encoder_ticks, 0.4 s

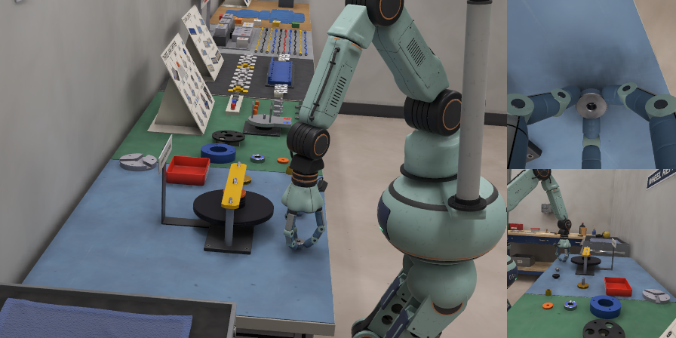R joints -42 31 119 -10 26 -69, 309 288 884, 0 0 -100, -49 87 0, 24, tips 0 -20 146, 17 10 146, -17 10 145. Torso joints 301. Base. Camera 353 1841 1648, 4 -93 -36, -100 -7 6
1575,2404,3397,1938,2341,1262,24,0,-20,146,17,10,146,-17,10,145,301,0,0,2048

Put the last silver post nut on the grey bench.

1575,2412,3396,1936,2333,1262,9,0,-10,141,4,2,139,-4,3,139,301,0,0,2048
